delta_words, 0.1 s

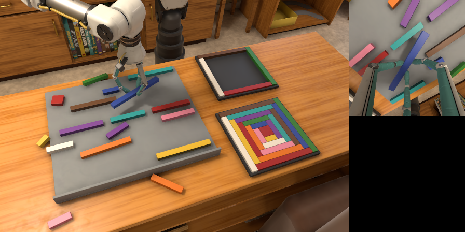R -109 708 683, 0 100 0, -68 0 73, 28, tips 0 -17 200, 20 11 200, -19 12 200. Base. Camera 776, 3 78 63, 100 -4 0

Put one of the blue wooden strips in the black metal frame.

R right 64 away 29 ccw 10 close 15t500509497i500493499m501493499 B500500500
